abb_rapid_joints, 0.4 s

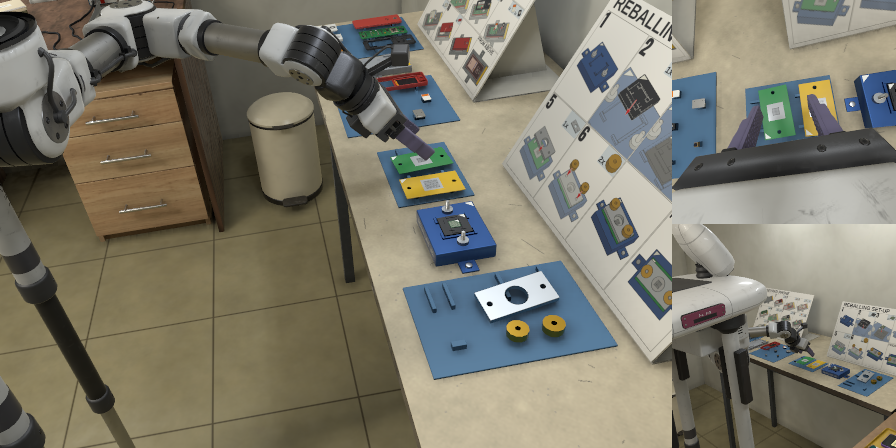R joints -73 85 91 126 129 66 -57, 771 55 65, 67 -4 -74, -6 -100 1, 63. Torso joints 622. Base. Camera 459 -745 574, 16 77 -61, 96 -27 -9
MoveAbsJ [-73.0,84.9,91.1,126.3,128.9,65.9,-56.9], vmax, fine, tool0;
g_MoveTo 63.0;
Set_torso [622.0];
Set_base [0.0,0.0,0.0];

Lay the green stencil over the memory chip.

MoveAbsJ [-75.4,83.3,93.8,125.1,130.8,63.2,-55.0], vmax, fine, tool0;
Set_base [0.1,0.0,0.0];
